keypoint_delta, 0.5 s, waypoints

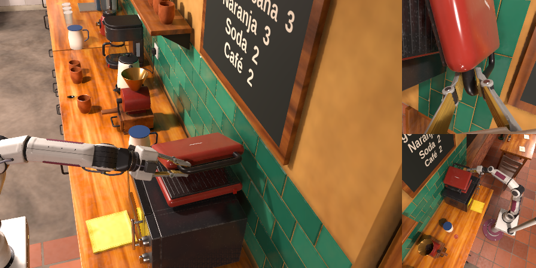R 5 935 1049, 86 40 33, 21 -85 47, 23. Camera 1395, 4 60 80, 100 -7 0

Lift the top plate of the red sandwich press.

R470425561519461499497488510
